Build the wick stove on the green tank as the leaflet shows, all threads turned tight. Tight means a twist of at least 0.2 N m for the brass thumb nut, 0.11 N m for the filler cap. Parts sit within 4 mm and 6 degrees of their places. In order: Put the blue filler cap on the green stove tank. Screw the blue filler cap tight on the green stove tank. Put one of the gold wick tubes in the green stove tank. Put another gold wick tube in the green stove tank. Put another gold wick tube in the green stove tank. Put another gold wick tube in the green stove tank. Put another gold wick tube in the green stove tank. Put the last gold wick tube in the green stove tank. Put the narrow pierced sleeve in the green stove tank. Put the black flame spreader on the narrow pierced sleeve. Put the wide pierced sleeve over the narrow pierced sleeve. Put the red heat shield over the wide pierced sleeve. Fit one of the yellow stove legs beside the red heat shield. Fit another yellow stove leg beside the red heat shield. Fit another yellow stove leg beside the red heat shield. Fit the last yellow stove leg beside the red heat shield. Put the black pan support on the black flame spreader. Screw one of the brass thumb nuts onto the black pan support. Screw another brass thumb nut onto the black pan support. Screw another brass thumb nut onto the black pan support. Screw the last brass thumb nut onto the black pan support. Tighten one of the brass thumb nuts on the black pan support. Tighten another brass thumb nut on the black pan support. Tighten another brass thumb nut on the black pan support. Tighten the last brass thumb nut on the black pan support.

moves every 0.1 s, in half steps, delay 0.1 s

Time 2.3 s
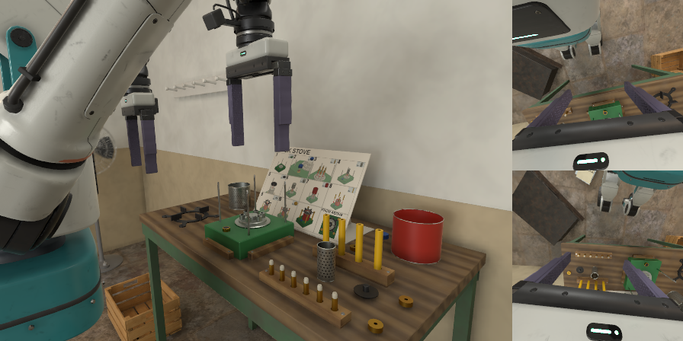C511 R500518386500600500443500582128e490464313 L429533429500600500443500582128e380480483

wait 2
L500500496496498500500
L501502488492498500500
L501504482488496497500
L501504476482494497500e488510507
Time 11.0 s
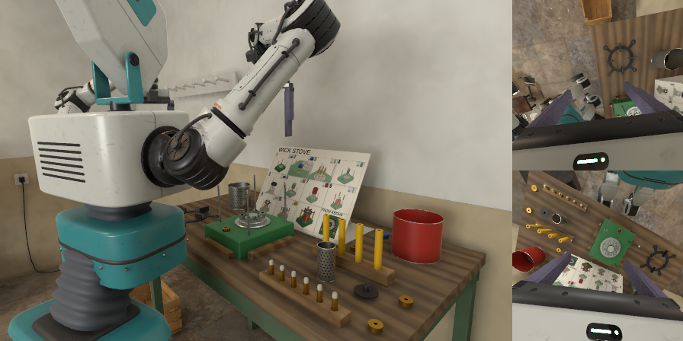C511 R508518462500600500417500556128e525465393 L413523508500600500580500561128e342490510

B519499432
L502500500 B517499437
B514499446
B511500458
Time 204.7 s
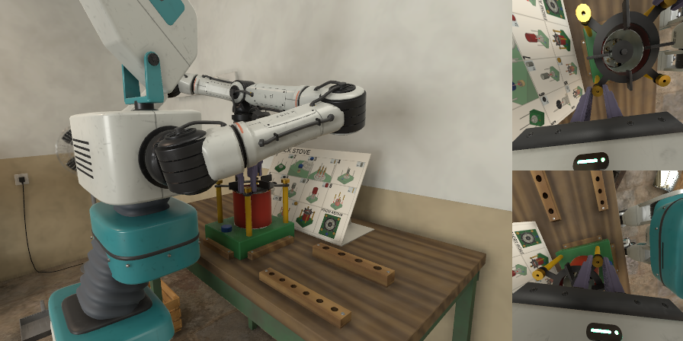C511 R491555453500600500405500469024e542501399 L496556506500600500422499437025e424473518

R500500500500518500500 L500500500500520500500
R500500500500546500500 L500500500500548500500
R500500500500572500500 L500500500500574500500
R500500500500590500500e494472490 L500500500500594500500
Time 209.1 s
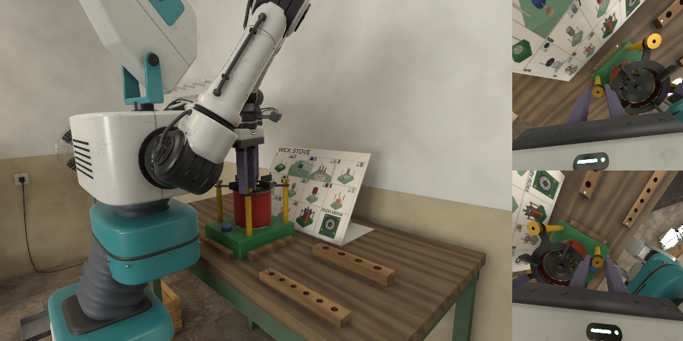C511 R491556453500600500458500409034e512457388 L496556506500600500513500401034e427500532

R500500500500402500500 L500500500500394500500
R500500500500400500500 L500500498500392500500e498484496
R500500500500400500500 L500500500500390500500
R500500500500400500500 L500500500500390500500e496484496
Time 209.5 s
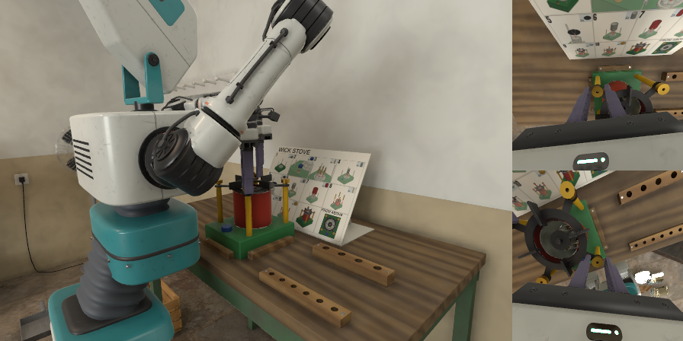C511 R491555453500600500528500404034e522464388 L496556506500600500578500438034e426498531

R500502500500398500500 L500500500500390500500
R500502500500398500500 L498500500500392500500e496482496
R500500500500400500500 L500500500500392500500
R500500500500400500500 L500500500500390500500
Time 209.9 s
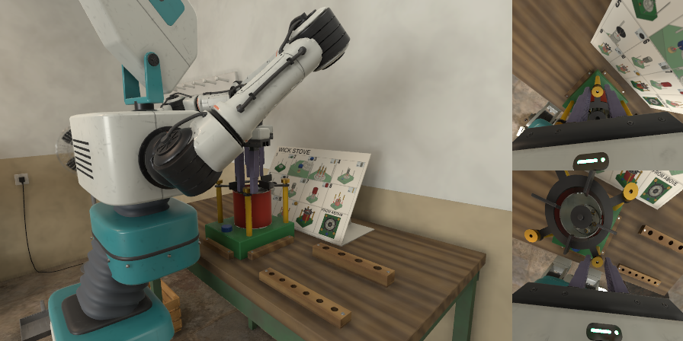C511 R492556453500600500587500451034e529472390 L496556506500600500599500516034e425494530

R500500500500398500500e520530505 L500500500500390500500e496482492
R500500500500398500500 L500500500500390500500
R500500500500400500500 L500498500500392500500e496480492
R500500500500400500500 L500500500500392500500
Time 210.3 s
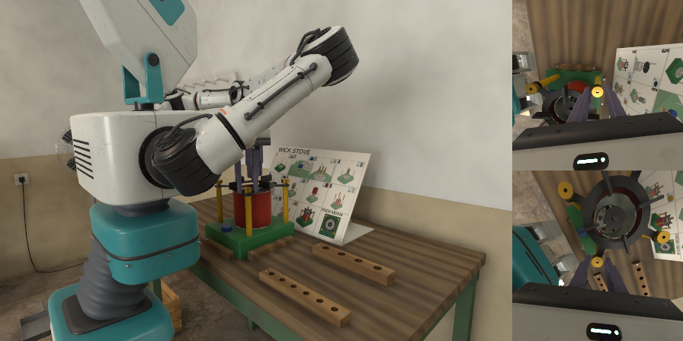C511 R492555453500600500597500526034e534479392 L496556506500600500554500584034e425491529

R500500500500398500500e514526507 L500500500500390500500e496480490
R498500500500398500500 L500500500500390500500
R498500500500400500500 L500498500498390500500e496478490
R500502500500400500500 L500500500498392500500
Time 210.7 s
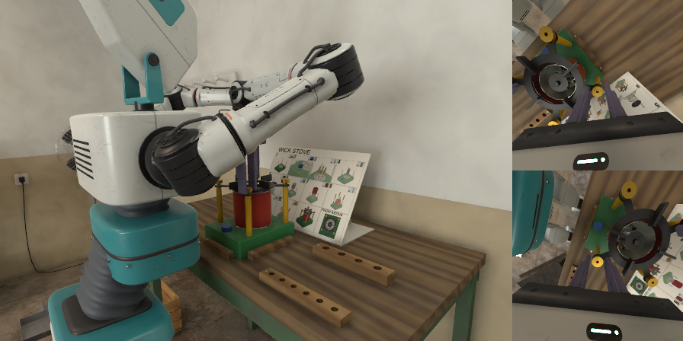C511 R491555453500600500551500586034e537485393 L496556506500600500474500597034e424486527

R500502500500398500500 L500500500500392500500
R500500500500398500500e508524508 L500500500500390500500e499476486
R500500500498400500500 L500500500500390500500
R500500500500400500500 L500500498500392500500e499474482
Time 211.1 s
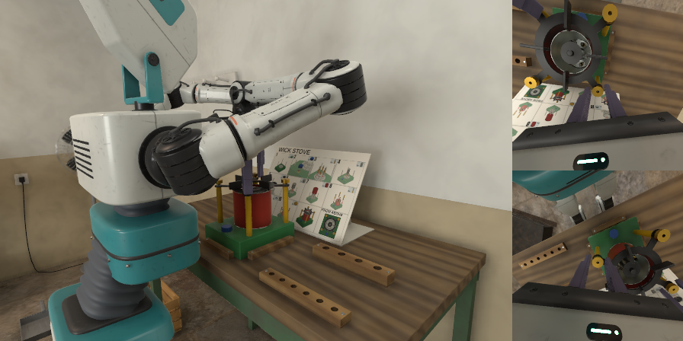C511 R491556453500600500477500597034e539492395 L496556506500600500411500546034e424481524

R500500500500410500500 L500500500500392500500
R500500498500428500500 L500500500500392500500
R500500500500456500500 L500500500500404500500e499476482
L500500500500422500500
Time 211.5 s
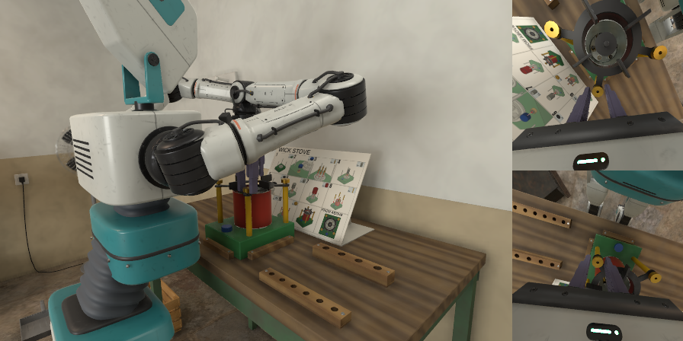C511 R491555453500600500422499562034e541497397 L496556506500600500406500466034e424476521

R500500500500498498500 L500498500500452500500
L500500500500480500500
R500500500500500500500
R500500500
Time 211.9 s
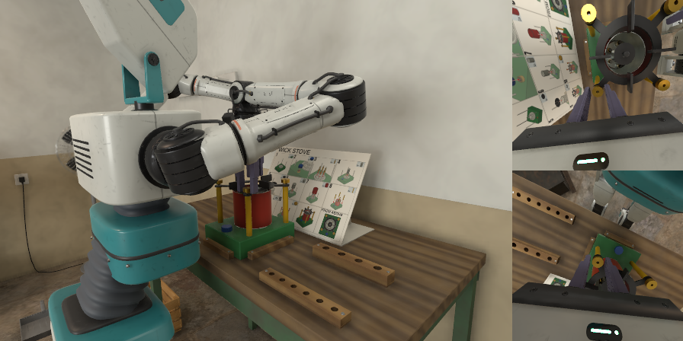C511 R491556453501600500417500556034e541497397 L496556506500600500427500432034e424473518

R500500500500500500466 L500500500500502500466
hold
hold
hold
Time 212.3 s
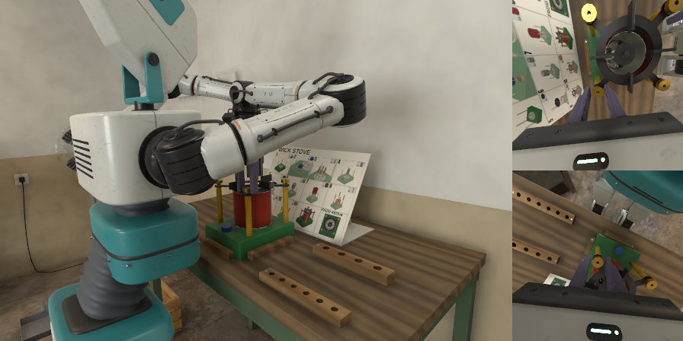C511 R491556453500600500417500556033e541497397 L496556506500600500426500432034e424473518

hold
hold
hold
R500500500500518500500 L500500500500520500500
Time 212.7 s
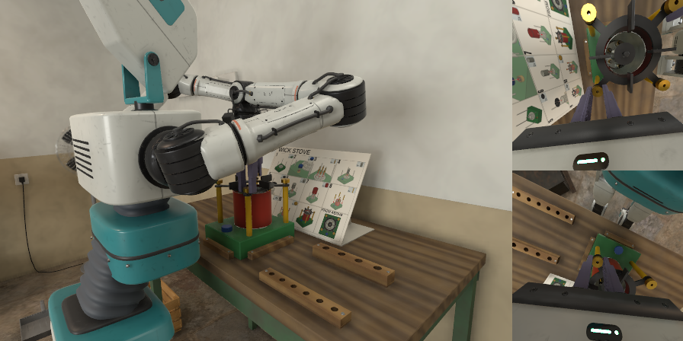C511 R491556453500600500417500556024e541497397 L496556506500600500426500432024e424474518

R500500500500544500500e496484494 L500500500500548500500
R500500500500570500500 L500500500500576500500e499514512
R500500500500590500500 L500500500500596500500
R500500500500598500500 L500500500500606500500
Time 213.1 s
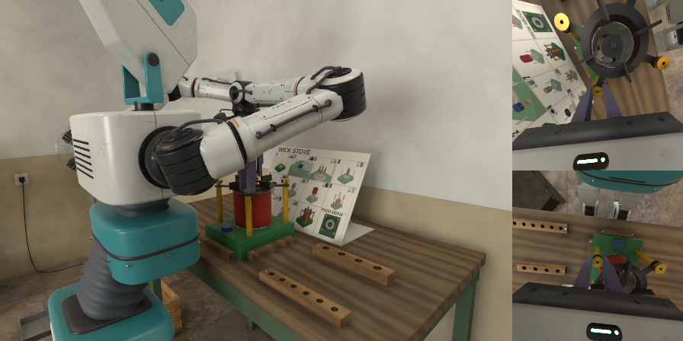C511 R491556453500600500446500584024e540494396 L496556506500600500405500470024e424476520

R500500500500602500500 L500500500500608500500e499524516
R500500500500602500500e491470488 L500500500500608500500
R500500500500602500500 L500500500500610500500
R500500500500602500500 L500500500500610500500e501522514
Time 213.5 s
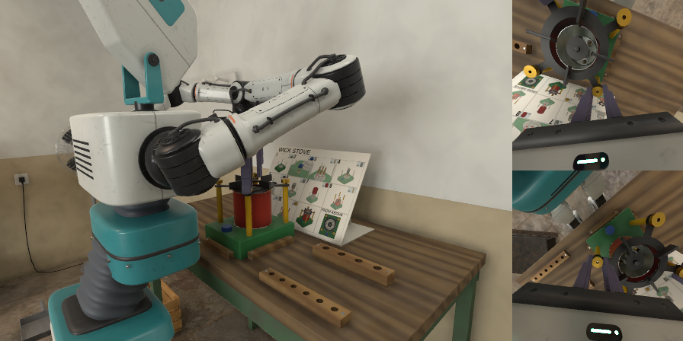C511 R491556453500600500520500598024e538489394 L496556506500600500413500549024e424481524

R500500500500600500500 L500500500500610500500
R500500498500600500500 L500500500500610500500e501520512
R500500498500602500500 L500500500500608500500
R500500498500602500500e482466489 L500500500500608500500e502518508
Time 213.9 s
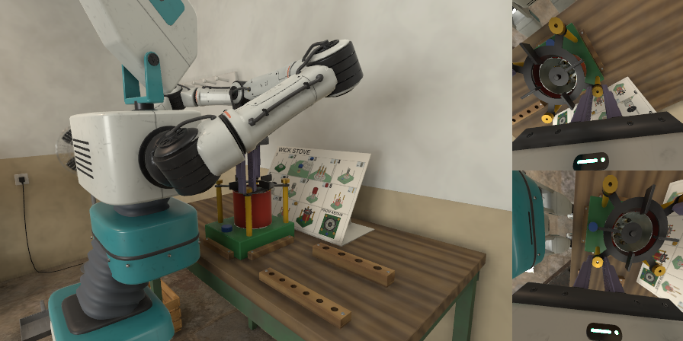C511 R491556453500600500582500557024e536483393 L496556506500600500478500598024e424486527

R500500498500602500500 L500500500500610500500
R500500498500602500500 L500500500500610500500e502518508
R500500498500600500500 L500500500500610500500
R500500498500600500500 L500500500500610500500e502516506
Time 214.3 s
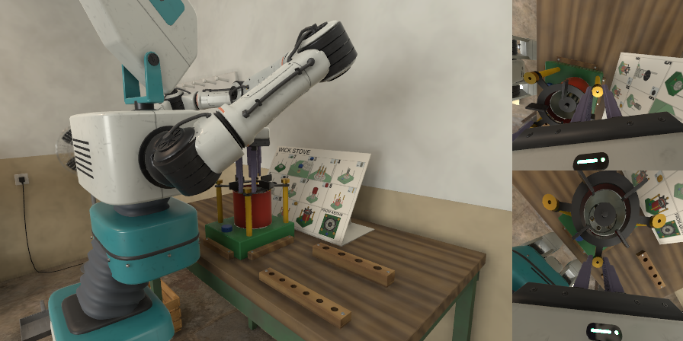C511 R491556453500600500598500483024e532476391 L496556506500600500557500582024e425490529

R500500498500602500500e472464491 L500500500500608500500
R500500498500602500500 L500500500500608500500
R500500498500602500500 L500500500500610500500
R500500500500600500500 L500500500500610500500e502514504
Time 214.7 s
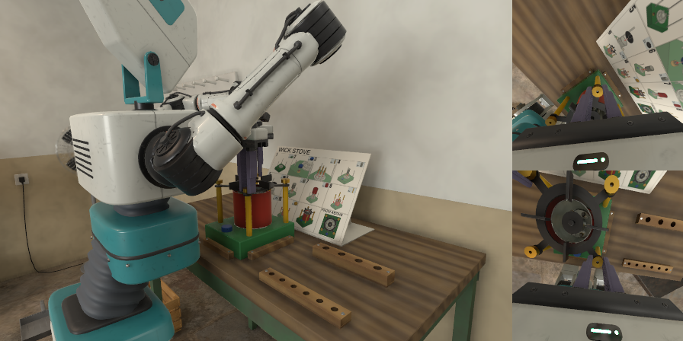C511 R491556453500600500558500419024e526469389 L496556506500600500599500513024e425494530

R500500500500600500500 L500500500500610500500
R500500500500602500500e456462494 L500500500500610500500
R500500500500602500500 L500500500500610500500
R500500500500588500500 L500500500500608500500e504510502
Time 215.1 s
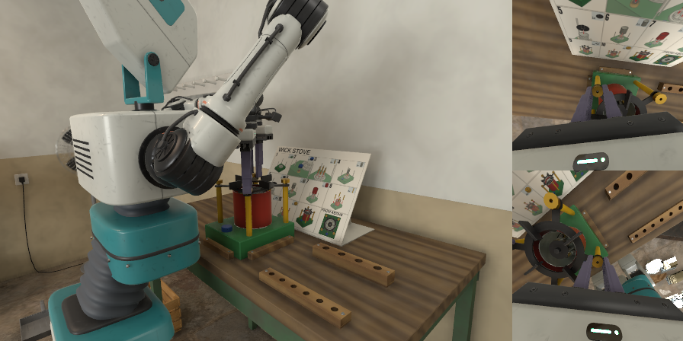C511 R491556453500600500485500401024e519461388 L496556506500600500576500435024e426498531

R500500500500570500500 L500500500500608500500
R500500500500544500500 L500500500500596500500
R500500500500518500500 L500500500500578500500e502506500
L500500500500550500500
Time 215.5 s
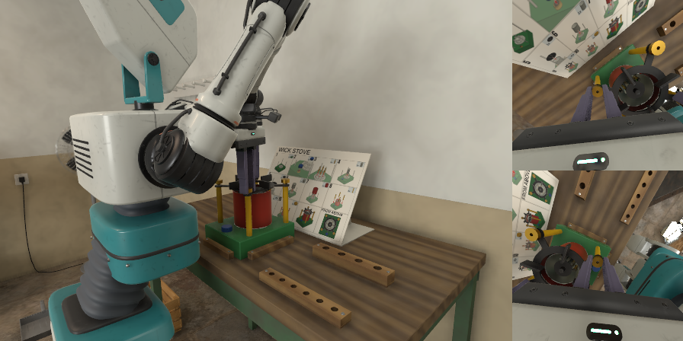C511 R491556453500600500443500418024e512456388 L496556506500600500511500401024e427501532

hold
hold
R500500500500500500510 L500500500500500500510
hold
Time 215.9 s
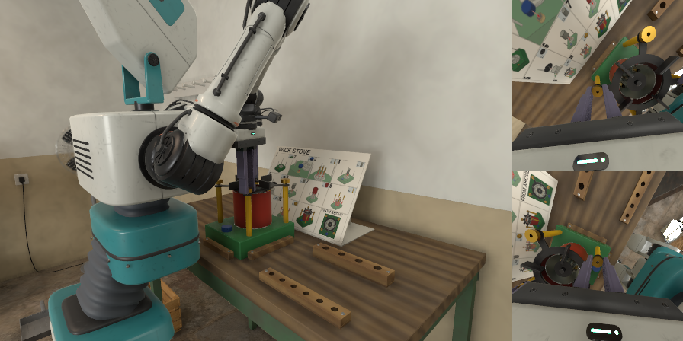C511 R491556453500600500443500418024e511456388 L496556506500600500496500400024e427501532

hold
hold
R500500500500498500500
R500500500500480500500 L500500500500480500500
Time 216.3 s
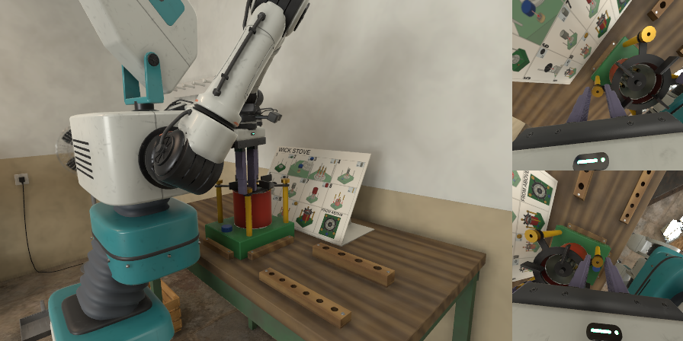C511 R491556453500600500443500418034e511456388 L496556506500600500496500400034e427501532

R500500500500454500500 L500500500500452500500
R500500500500426500500 L500500500500424500500
R500500500500404500500 L500500500500404500500e498484496
R500500500500394500500 L500500500500394500500
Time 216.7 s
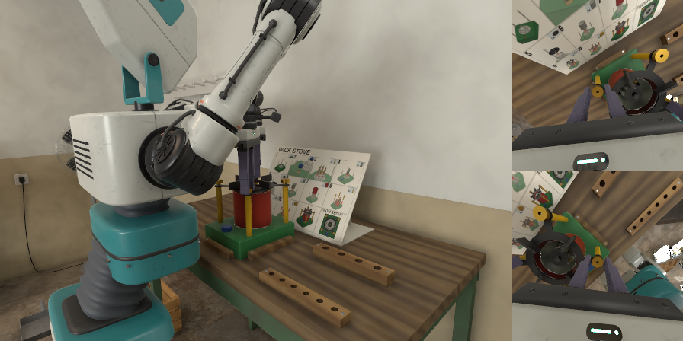C511 R491556453500600500482500402034e516459388 L496556506500600500538500408034e426501532

R500500500500390500500 L500500500500392500500
R500500500500390500500 L500500500500392500500e498484496
R500500500500392500500 L500500500500390500500
R500500500500392500500e528532507 L500498500500390500500e498482494
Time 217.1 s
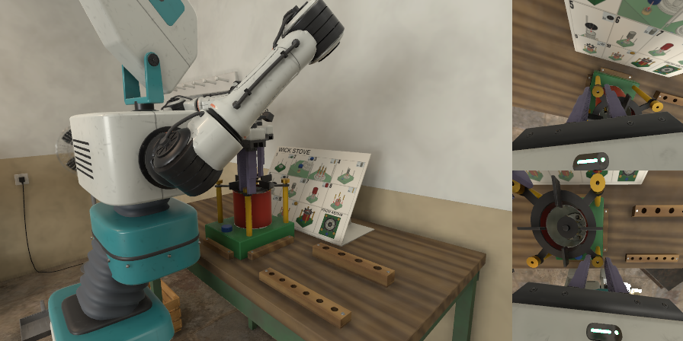C511 R491556453500600500561500421034e525468389 L496556506500600500594500465034e426497531

R500500500500390500500 L500500500500390502500
R500500500500390500500 L500500500500390500500e498482494
R500502500500392500500 L500500500500392500500
R500502500500392500500e520530507 L500500500500392500500
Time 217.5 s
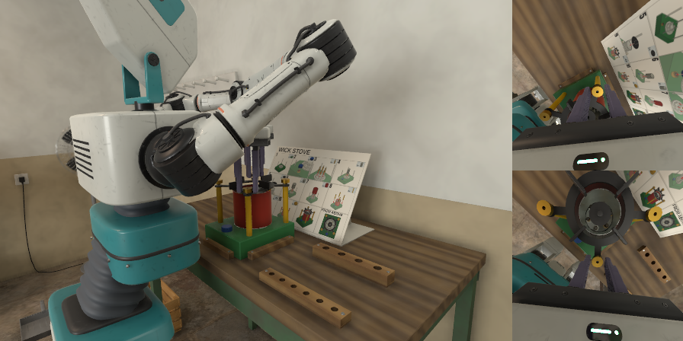C511 R492556453500600500600500492034e531476391 L496556506500600500589500546034e425494530

R500500500500390500500 L500500500500390500500e498480492
R500500500500390500500 L500500500500390500500
R498500500500392500500 L500500500500390500500
R500500500500392500500 L500500500500392500500e496480492
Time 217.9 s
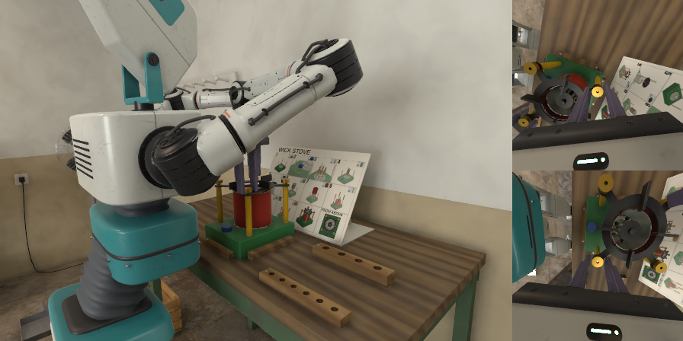C511 R491556453500600500573500568034e536483392 L496556506500600500526500597034e425490529

R500500500500390500500 L500500500500392500500
R500500500500390500500e510526508 L500500500500390500500e497478488
R500500500500392500500 L500500500500390500500
R500500500500392500500 L500498500500392500500e497476488
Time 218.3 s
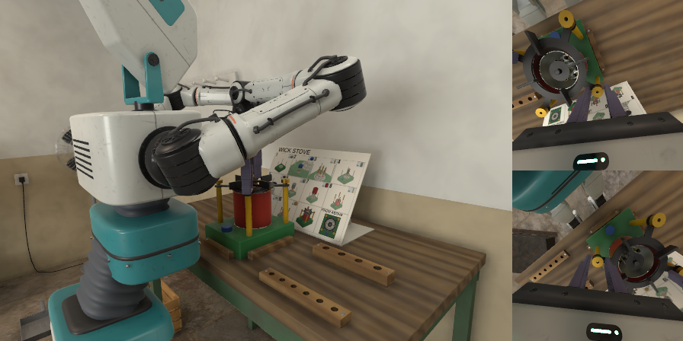C511 R492556453500600501499499600034e539490394 L496556506500600500446500584034e424485527

R500502500500390500500 L500500500500392500500
R500502500498390500500 L500500500500390500500e497476486
R500500500500390498500 L500500500500390500500
R500498500500392500500e504520508 L500500500500390500500e497476484
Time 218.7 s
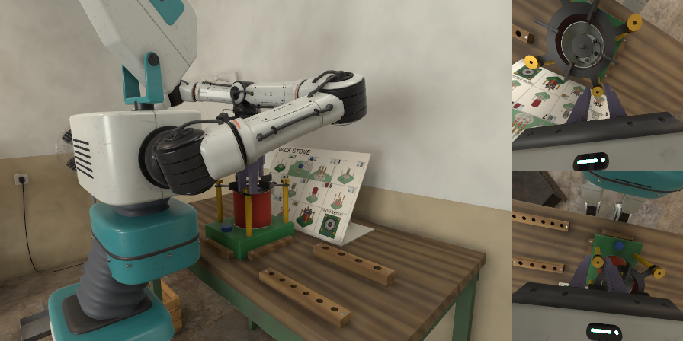C511 R492556453500600500425500566034e541496397 L496556506500600500401500516034e424480524

R498500498500392500500 L500500500500392498500
R500500500500404500500 L500500500500404498500e499476482
R500500500500422498500 L500500500500422500500
R500500500500452498500 L500498500500452500500
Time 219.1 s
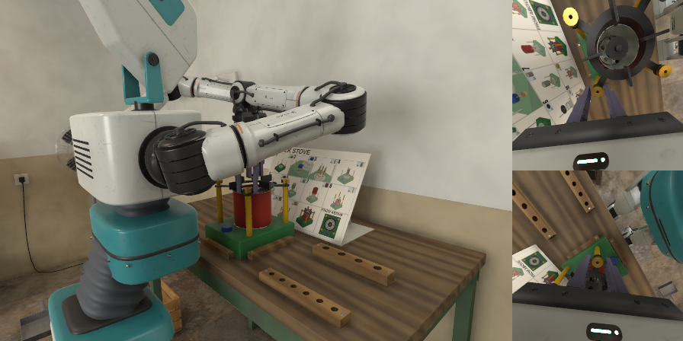C511 R492556453500600500400500497034e542502398 L496556506500600500417500444034e423475520

R500502500500482500500 L500500500500482500500
hold
R500500500500500500500
R500500500500500500466 L500500500500502500466
hold
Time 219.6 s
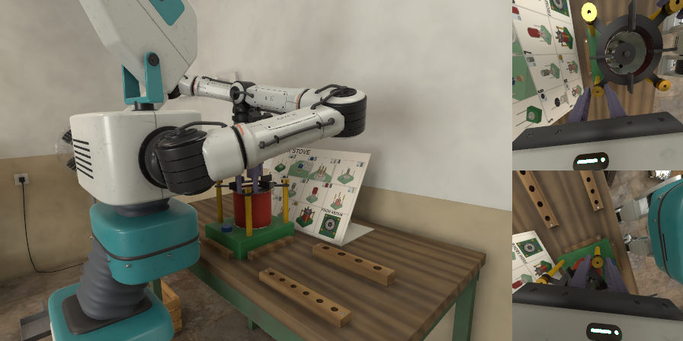C511 R491556453500600500402500482034e542503399 L496556506500600500427500432034e424474519

L500500500500500500500
hold
hold
R500500500500520500500 L500500500500520500500
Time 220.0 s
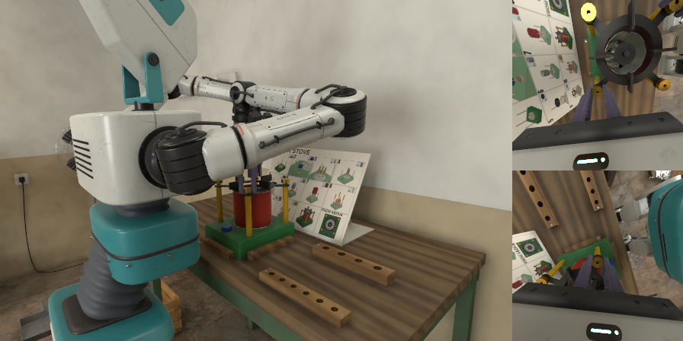C511 R491556453500600500402500482024e542503399 L496556506500600500426500432024e424474519

R500500500500548500500 L500500500500548500500
R500500500500576500500e496476492 L500500500500574500500e499516512
R500500500500596500500 L500500500500596500500
R500500500500606500500 L500500500500606500500e499524518
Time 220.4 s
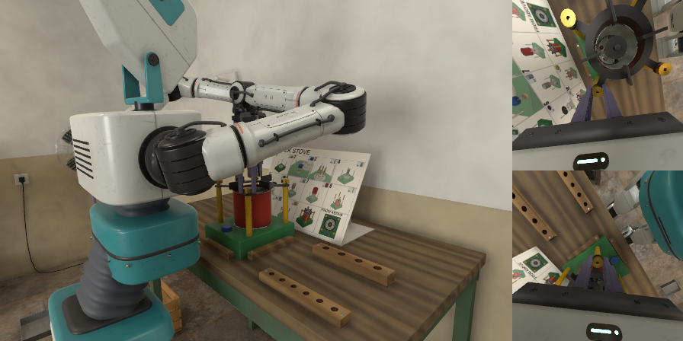C511 R491556453500600500401500516024e541501398 L496556506500600500408500460024e423476521

R500500500500608500500 L500500500500608500500
R500500500500608500500 L500500500500610500500e501522516
R502500500500610500500 L500500500500610500500
R502500500500610500500e491468488 L500500500500610500500e501520512
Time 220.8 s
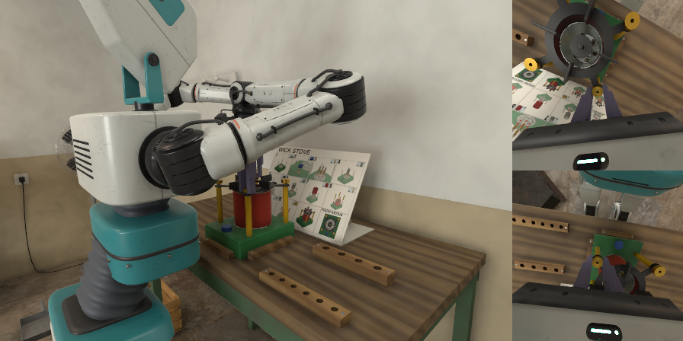C511 R491556453500600500443500582024e540495396 L496556506500600500408500540024e424482525

R502500500500608500500 L500500500500610500500
R502500500500608500500 L500500500500608500500
R502500500500610500500 L500500500500608500500e502518510
R502500498500610500500 L500500500500610500500
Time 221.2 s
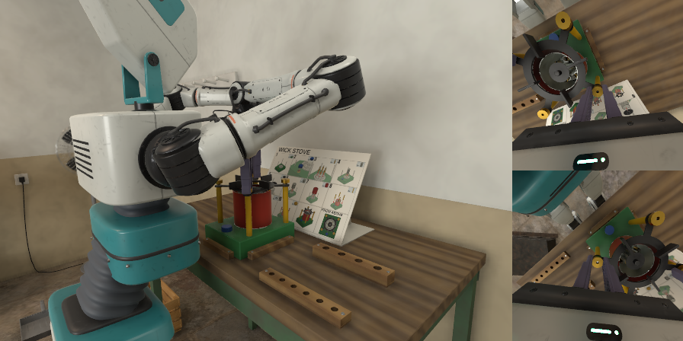C511 R491556453500600500522500597024e538489394 L496556506500600500468500595024e424487527

R502500498500608500500e485466487 L500500500500610500500
R500500498500608500500 L500500500500610500500e502516506
R500500498500610500500 L500500500500608500500
R500500498500610500500 L500500500500608500500
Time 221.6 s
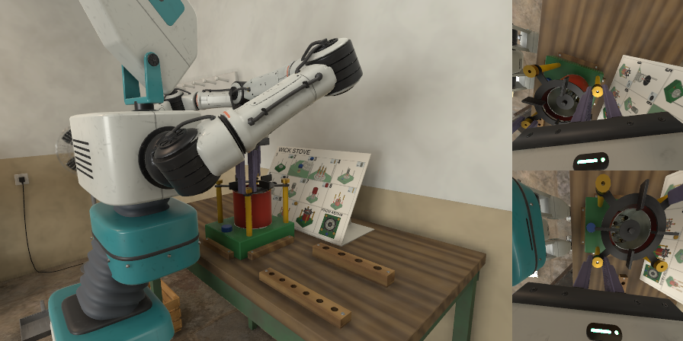C511 R491556453500600500587500549024e535482392 L496556506500600500549500587024e425491529

R500500498500608500500 L500500500500610500500e504514504
R500500498500608500500 L500500500500610500500
R500500498500610500500e472462491 L500500502500610500500
R500500498500610500500 L500500502500610500500
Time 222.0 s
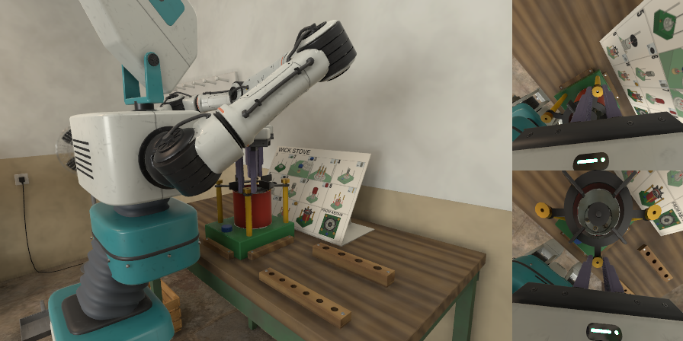C511 R492556453500600500595500469024e531475391 L496556506500600500597500523024e425495531

R500500498500608500500 L500500502500608500500e506512502
R500500498500608500500 L500500500500608500500
R498500498500608500500 L500500500500610500500
R498500498500608500500e458460494 L500500500500610500500e502510502
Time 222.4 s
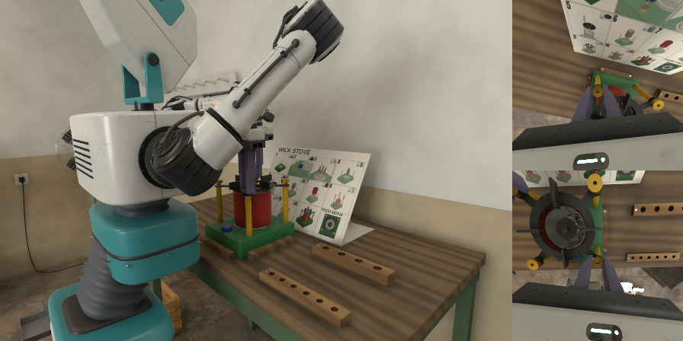C511 R492556453500600500541500409024e524467389 L496556506500600500583500444024e426498531

R498500500500608500500 L500500500500608500500
R498500500500596500500 L500500500500596500500
R498500500500578500500 L502500500500578500500
R500500500500548500500 L502500500500550500500e500500500
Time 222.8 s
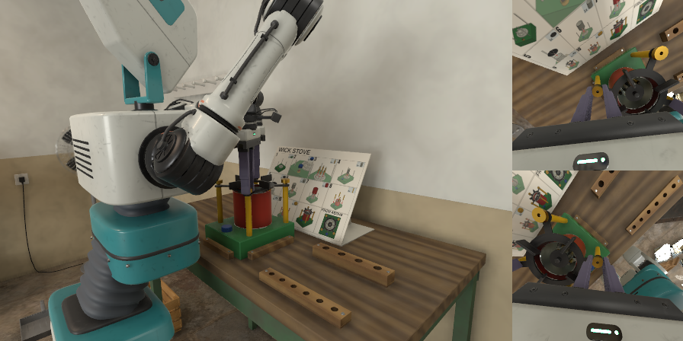C511 R492556453500600500464500407024e516459388 L496556506500600500518500402024e427501532

R500500500500518500500
hold
hold
R500500500500500500510 L500500500500500500510
hold
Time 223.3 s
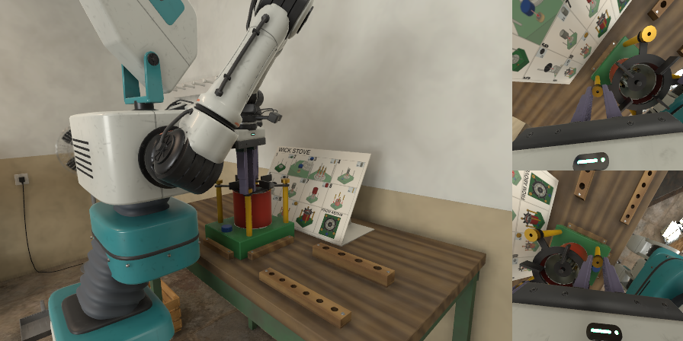C511 R492556453500600500444500417024e513457388 L496556506500600500496500400024e427501532

hold
hold
hold
hold
